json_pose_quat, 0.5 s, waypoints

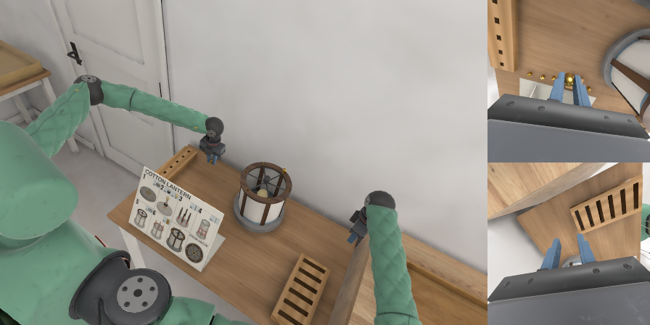R 699 -654 1082, 0 0 -100, -98 21 0, 32. L 782 27 990, 0 1 -100, 5 -100 -1, 17. Base. Camera 2 -463 1981, 63 26 -73, 49 -86 11
{"right": {"position": [0.699, -0.654, 1.082], "rotation": [0.000, -0.628, 0.778, 0.001], "gripper": 0.032}, "left": {"position": [0.782, 0.027, 0.990], "rotation": [0.004, -1.000, -0.027, 0.002], "gripper": 0.017}, "base": [0.000, 0.000, 0.000]}

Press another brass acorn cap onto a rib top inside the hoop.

{"right": {"position": [0.700, -0.655, 1.082]}, "left": {"position": [0.798, -0.091, 1.040], "rotation": [0.003, -1.000, -0.027, 0.001], "gripper": 0.000}}
